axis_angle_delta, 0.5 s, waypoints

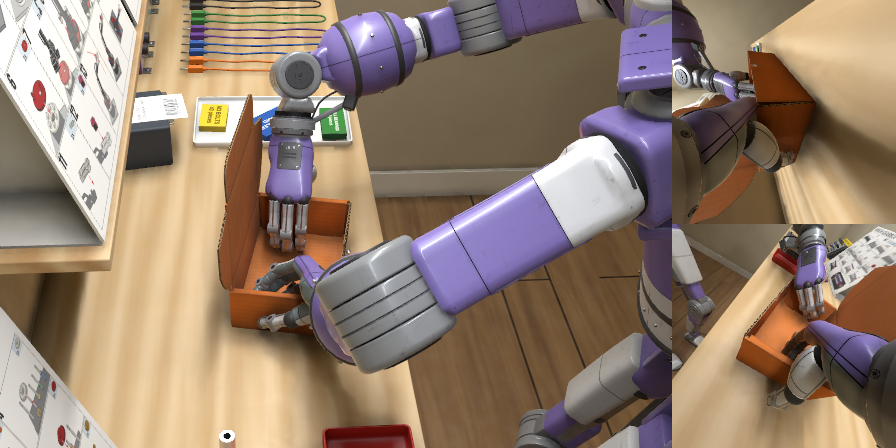R 486 -101 20, -2 -7 -100, -16 98 -7, 66, tips 15 6 125, 21 87 125, 4 88 125, -12 88 121. L 471 99 25, 76 12 -64, -15 99 0, 19, tips 16 -34 122, 21 -70 126, 4 -67 125, -13 -61 121. Base. Camera 176 978 909, 18 -76 -62, -97 -26 4

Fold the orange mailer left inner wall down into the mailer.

right position: 0.0 -0.6 -1.6; rotation: -0.97 0.19 -0.16 3.2; gripper: 6.9; thumb: 0.0 0.0 0.0; index: 0.0 -0.1 0.0; middle: -0.2 0.5 0.4; ring: 0.0 0.0 0.0
left position: 0.3 0.5 0.4; rotation: -1.00 0.04 0.03 12.3; gripper: 0.0; thumb: 0.2 -2.9 -1.3; index: 0.0 2.3 -0.6; middle: 0.0 1.4 -0.4; ring: 0.1 0.8 -0.3
base: 0.0 0.0 0.0
